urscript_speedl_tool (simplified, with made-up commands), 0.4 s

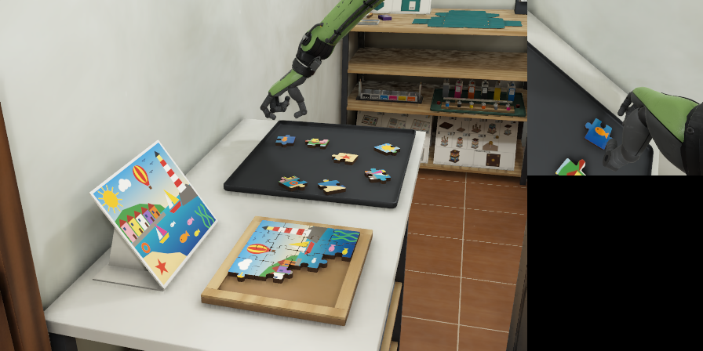R 43 556 1633, 9 100 -3, -98 9 15, 31, tips 16 15 108, 16 79 108, 7 44 74, -10 40 66. Base. Camera 623, -1 40 91, 100 3 0

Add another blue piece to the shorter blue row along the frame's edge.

speedl(in_tool([-0.002, 0.005, 0.053, 0.01, 0.00, 0.00]), a=5)
rq_move(173)
set_thumb([0.000, 0.000, 0.000])
set_index([0.000, 0.000, 0.000])
set_middle([0.000, 0.000, 0.000])
set_ring([0.000, 0.000, 0.000])
set_base([0.000, 0.000, 0.000])
